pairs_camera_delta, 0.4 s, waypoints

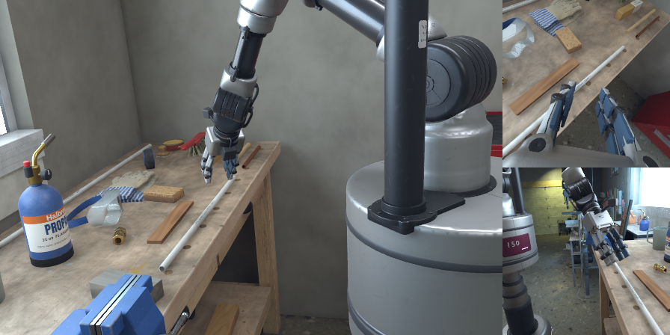R -87 7 1319, -18 59 79, 93 -16 33, 48. Camera 549, -8 -95 -31

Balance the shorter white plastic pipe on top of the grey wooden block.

position x=-45 y=+38 z=+23 rotation rx=+10.6 ry=+23.7 rz=+6.0
